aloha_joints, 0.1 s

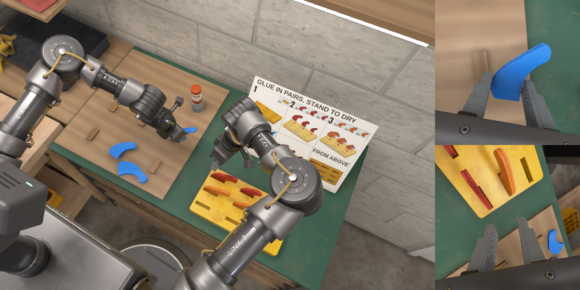R joints 106 20 -112 91 -68 34 84, 506 -133 173, -29 19 -94, -93 19 33, 28. L joints 102 9 -116 100 -60 -11 -15, 562 64 105, 31 -7 -95, -26 -97 -1, 38. Torso joints 776. Base. Camera 160 -327 1116, 38 22 -90, 51 -86 1
[1.779, 0.161, -2.030, 1.747, -1.044, -0.185, -0.265, 0.35, 1.844, 0.356, -1.951, 1.581, -1.191, 0.599, 1.474, 0.25, 0.776, 0.000, 0.000, 0.000]

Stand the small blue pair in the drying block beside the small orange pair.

[1.800, 0.153, -2.032, 1.860, -1.014, -0.344, -0.291, 0.30, 1.816, 0.299, -1.955, 1.374, -1.215, 0.778, 1.447, 0.25, 0.776, 0.000, 0.000, 0.000]
